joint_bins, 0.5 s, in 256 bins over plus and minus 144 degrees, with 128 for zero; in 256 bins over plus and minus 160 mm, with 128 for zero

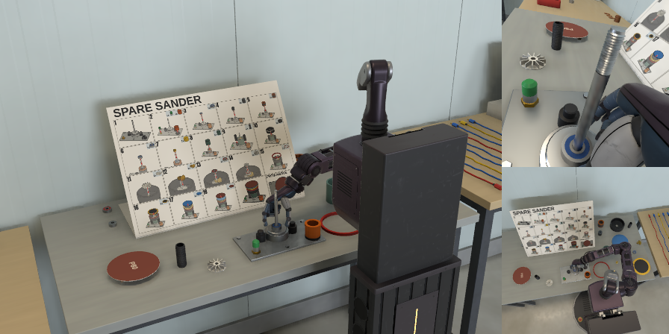R joints 72 20 -93 119 62 -46 53, 310 150 53, -39 24 -89, 51 86 0, 34, tips 12 7 104, 12 72 105, 5 37 62, -8 34 55, -18 34 49. Torso joints 615. Base. Camera -1074 844 952, 83 -37 -42, -42 -91 -4

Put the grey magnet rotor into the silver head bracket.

133 139 132 132 131 126 133 108 128 128 128 128 128 128 128 128 128 128 128 128 128 127 129 128 128 128 128
